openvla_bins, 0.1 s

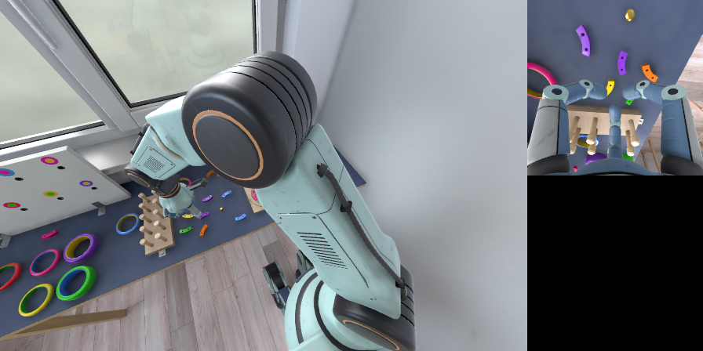R -258 124 615, 2 56 83, -1 83 -56, 25, tips 0 -21 132, 17 10 132, -18 10 132. Base. Camera 640, 0 -56 -83

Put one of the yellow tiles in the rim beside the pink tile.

124 134 134 128 125 124 44 128 128 128 128 128 128 128 128 128 128 128 128
